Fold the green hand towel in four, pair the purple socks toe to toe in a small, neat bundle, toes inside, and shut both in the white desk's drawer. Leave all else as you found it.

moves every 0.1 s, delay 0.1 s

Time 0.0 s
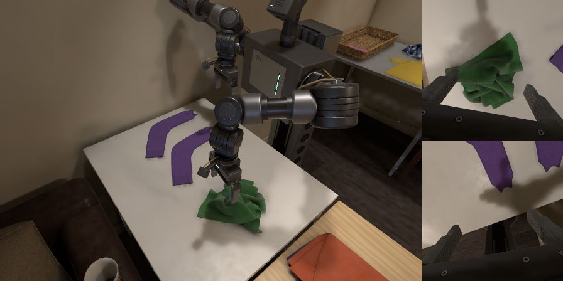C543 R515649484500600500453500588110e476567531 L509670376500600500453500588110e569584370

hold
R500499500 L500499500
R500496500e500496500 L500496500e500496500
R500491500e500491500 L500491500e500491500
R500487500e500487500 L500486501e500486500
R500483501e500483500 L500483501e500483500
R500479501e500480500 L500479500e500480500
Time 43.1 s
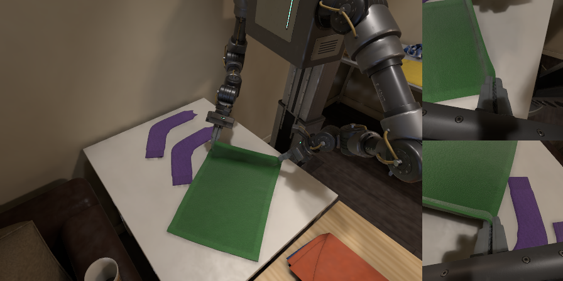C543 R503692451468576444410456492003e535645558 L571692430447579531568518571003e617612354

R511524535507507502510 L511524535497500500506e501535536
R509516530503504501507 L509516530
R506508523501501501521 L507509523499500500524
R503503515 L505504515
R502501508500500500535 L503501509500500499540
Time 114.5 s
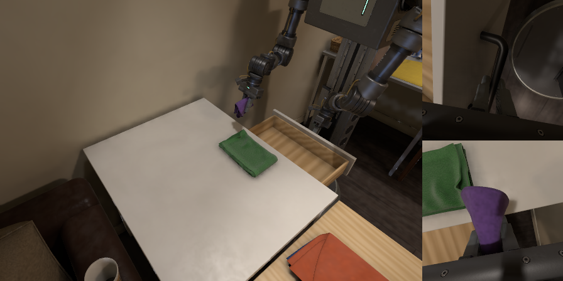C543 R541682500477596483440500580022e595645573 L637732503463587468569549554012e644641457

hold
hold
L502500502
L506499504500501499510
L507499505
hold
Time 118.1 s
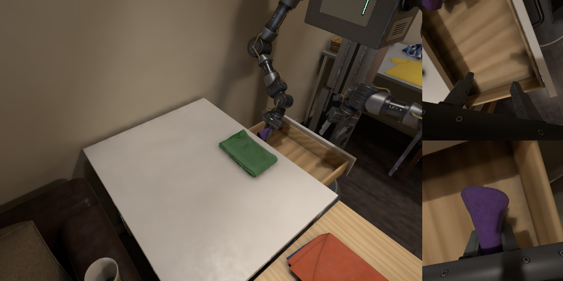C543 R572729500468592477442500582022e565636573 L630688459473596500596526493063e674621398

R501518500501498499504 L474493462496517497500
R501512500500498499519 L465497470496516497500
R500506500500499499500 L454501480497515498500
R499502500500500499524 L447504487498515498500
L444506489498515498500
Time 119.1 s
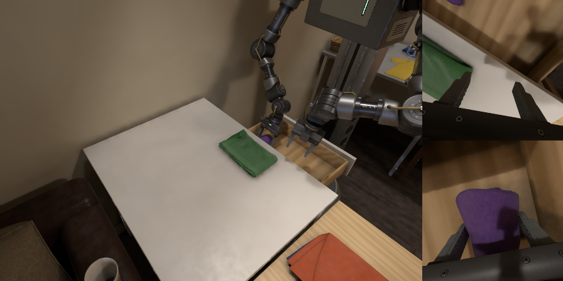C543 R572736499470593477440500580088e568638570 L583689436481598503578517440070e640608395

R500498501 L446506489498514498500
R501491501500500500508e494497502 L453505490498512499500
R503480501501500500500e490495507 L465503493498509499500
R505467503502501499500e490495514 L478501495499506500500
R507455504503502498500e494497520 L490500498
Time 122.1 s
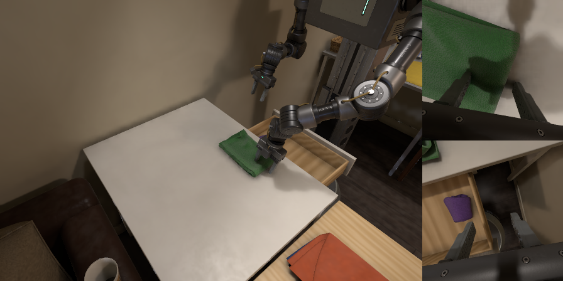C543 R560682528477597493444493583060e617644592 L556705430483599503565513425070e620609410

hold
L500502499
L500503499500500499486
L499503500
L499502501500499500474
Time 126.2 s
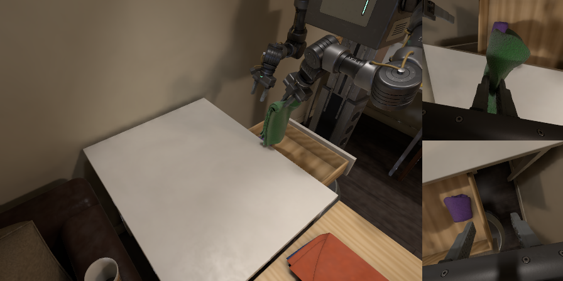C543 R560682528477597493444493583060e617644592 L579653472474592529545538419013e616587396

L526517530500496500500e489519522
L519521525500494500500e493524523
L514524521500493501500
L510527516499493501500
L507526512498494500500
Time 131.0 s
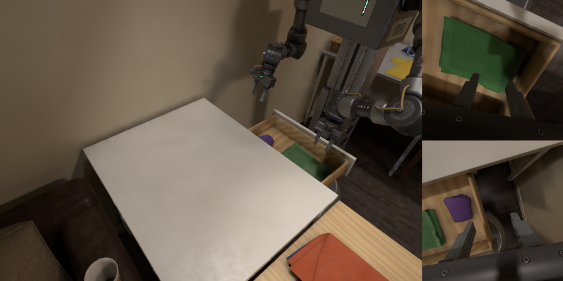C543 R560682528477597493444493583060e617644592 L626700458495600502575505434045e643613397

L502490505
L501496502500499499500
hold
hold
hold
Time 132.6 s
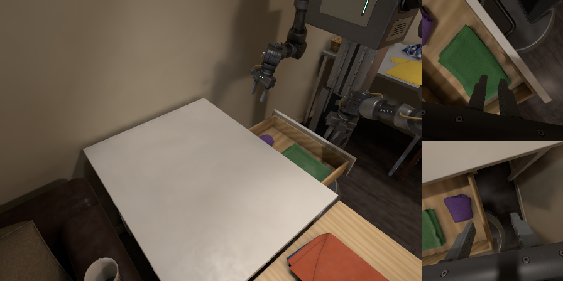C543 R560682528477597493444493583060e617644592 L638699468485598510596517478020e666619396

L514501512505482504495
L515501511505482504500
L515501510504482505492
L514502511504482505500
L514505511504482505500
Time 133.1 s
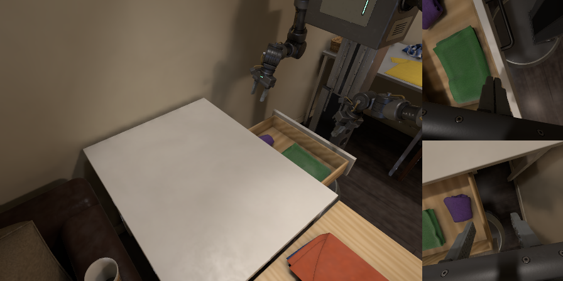C543 R560682528477597493444493583060e617644592 L646699474475596512597524511000e686622400

L513511513502483507500
L513518515499483509500
L513525516497484510500
L511530515495485510500e515521548
L505534510496486508500
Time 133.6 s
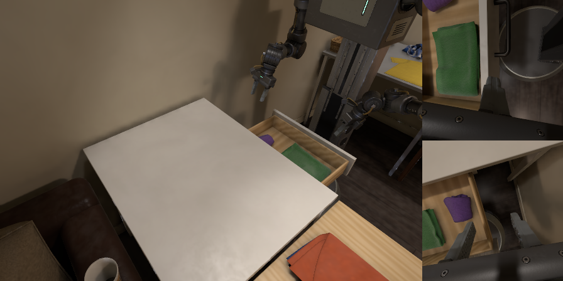C543 R560682528477597493444493583060e617644592 L653706480461592504585534540000e701631418

L498535504497487505500
L491529495498490502500
L485519489498494501500
L479509483499497501500
L474503480
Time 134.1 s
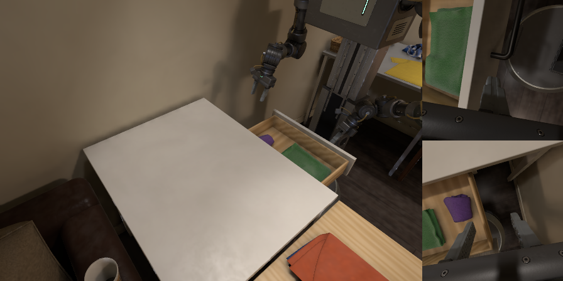C543 R560682528477597493444493583060e617644592 L650722480454588490572544553000e700637431

L468500475499500501500e481498480
L456501466497499503500e476498478
L453501464497499503500e477496480
L453501464497499503500e479495481
L453500464497499504500e478495481
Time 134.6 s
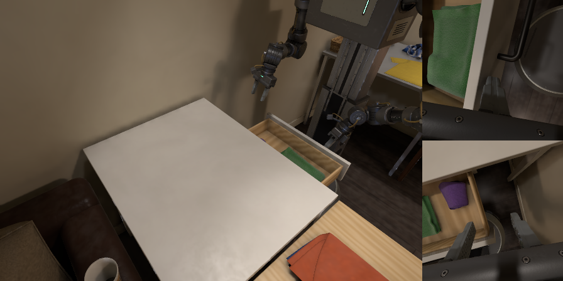C543 R561682528477597493444493583060e617644592 L637722470453588489572545553000e693636423

L453500464497499504500
L453500464497500503500
L453500464497500503500
L454500465496499504500
L455500465
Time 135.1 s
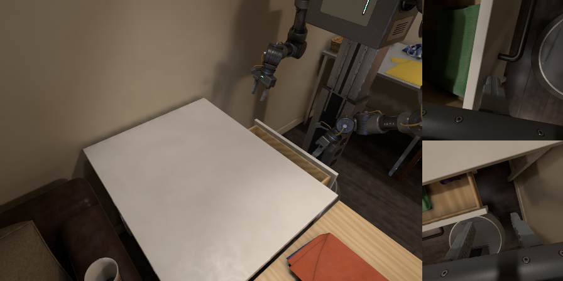C543 R561682528477597493444493583060e617644592 L616722454450586486570549552000e682633414

L459499469497500503500
L463499472e480495491
L469499477e483496493
L474499480e486497495
L480499486
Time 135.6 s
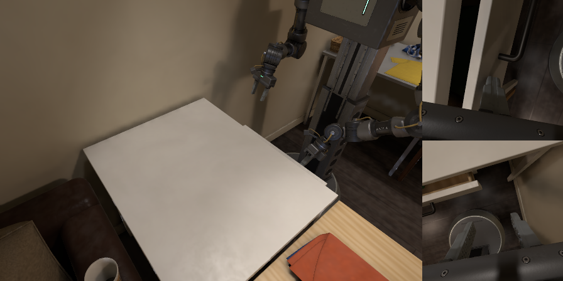C543 R560682528477597493444493583060e617644592 L600723442449584484569551551000e675631410

L485499489
hold
L491499494
L492499495499499502500
hold
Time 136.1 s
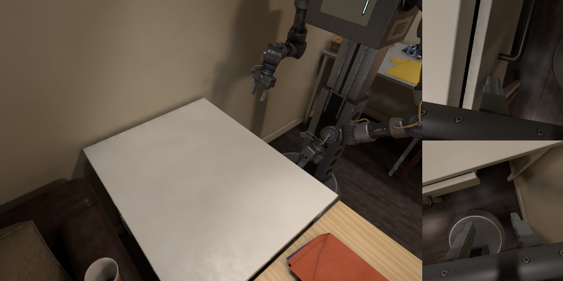C543 R560682528477597493444493583060e617644592 L598723440449584484569552551000e673630410

hold
hold
L492499495
L490499493
L489499492
L488499492
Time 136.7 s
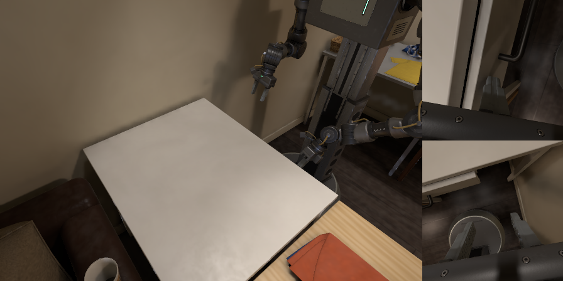C543 R560682528477597493444493583060e617644592 L597723439448584484568552552000e673630410

L488499492
L488499491
L488499492
L489499492
L489499492
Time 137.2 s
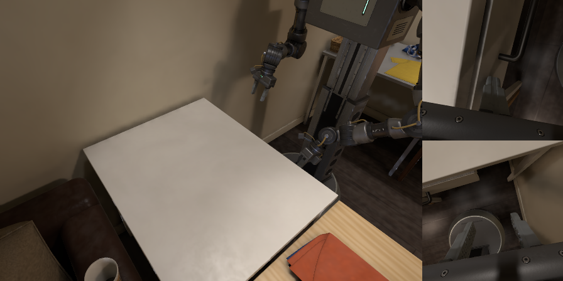C543 R560682528477597493444493583060e617644592 L595723438448584484568552552000e672630410

L488499492
L488499491
L488499492
L487499490
L499500499500500500500
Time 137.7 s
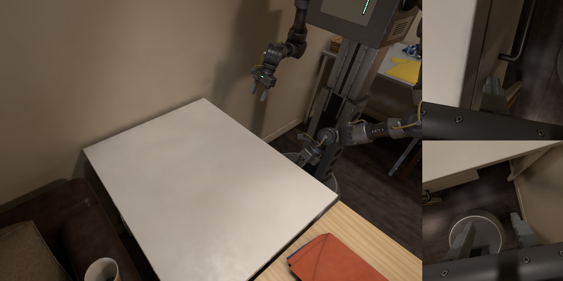C543 R561682528477597493444493583060e617644592 L593723437449584484568551552000e671630409

L499500499499500501500
hold
hold
hold
hold
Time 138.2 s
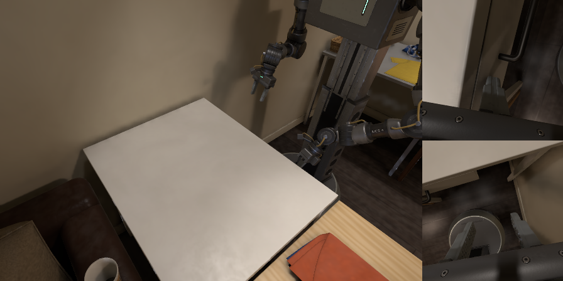C543 R560682528477597493444493583060e617644592 L593723437449584483568552552000e672630409

L503495504499500501500
L510491509
L522484517
L529477522502500500522
L531468521505499497500
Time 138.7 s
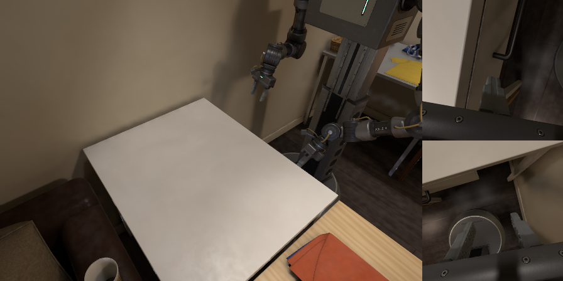C543 R560682528477597493444493583060e617644592 L601716442448584483568552552000e677629408

L528462516507498495540e519485482
L520460509509497494540e516480477
L515460505511497493530e510476473
L512459503511497492540e501474471
L513461503510497493532e486472470
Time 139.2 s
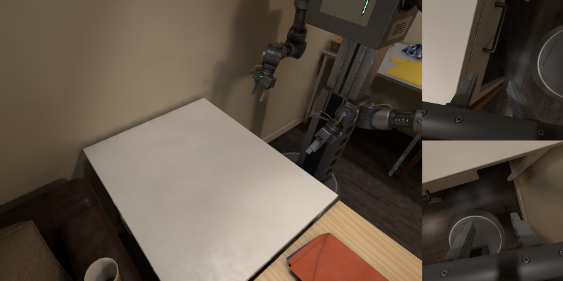C543 R560682528477597493444493583060e617644592 L611696448458591496570535562065e684619397

L513462502510497493525e475473472
L512469500508497493500e473478479
L509477499506498494500e476484486
L506487499e483490492
hold
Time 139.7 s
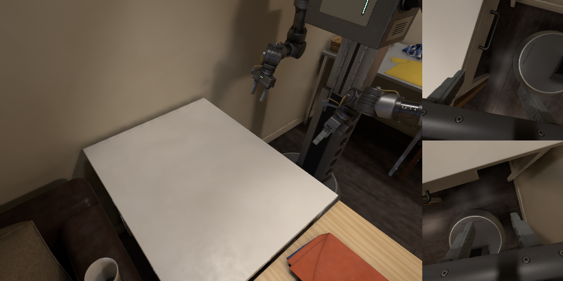C543 R560682528477597493444493583060e617644592 L616682448466594505569521569090e674609387

hold
hold
hold
hold
hold
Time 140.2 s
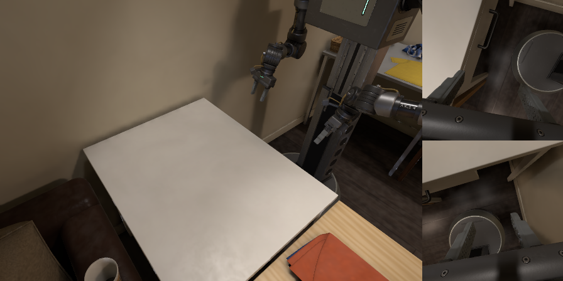C543 R560682528477597493444493583060e617644592 L616682448467594505570521569090e673609387

hold
hold
hold
hold
hold
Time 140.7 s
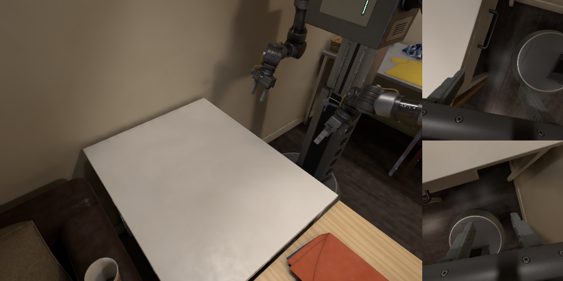C543 R560682528477597493444493583060e617644592 L616682448467594505570521569090e673609387

done
